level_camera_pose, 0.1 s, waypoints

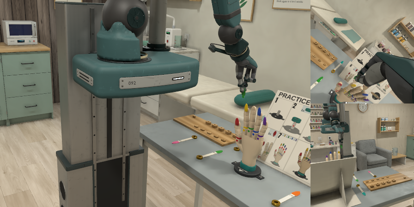R 338 279 1088, 4 100 3, 83 -5 55, 0, tips 16 37 125, 17 51 125, 6 44 68. Base. Camera 587, 1 31 95, 100 -5 0
R584570522504600503583495555000t500500500i500500500m500500500 B500500500

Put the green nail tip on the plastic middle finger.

Rt501505499i500500499 B513500500
